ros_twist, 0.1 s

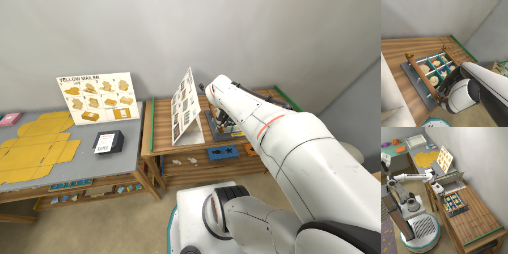R 434 -98 142, 3 11 -99, 40 -91 -9, 13, tips 21 49 177, 33 84 178, 8 83 178, -14 57 94, -30 55 85. Base. Camera 16 144 652, 64 -10 -76, -16 -99 0

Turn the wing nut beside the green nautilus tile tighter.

twist: {linear: {x: -0.003, y: -0.009, z: -0.003}, angular: {x: -0.07, y: 0.11, z: -0.35}}
gripper: {position: 0.013}
thumb: {thumb_x: 0.000, thumb_y: 0.000, thumb_z: 0.000}
index: {index_x: 0.000, index_y: 0.000, index_z: 0.000}
middle: {middle_x: 0.000, middle_y: 0.000, middle_z: 0.000}
ring: {ring_x: 0.000, ring_y: 0.000, ring_z: 0.000}
little: {little_x: 0.000, little_y: 0.000, little_z: 0.000}
cmd_vel: {linear: {x: 0.000, y: 0.000}, angular: {z: 0.00}}
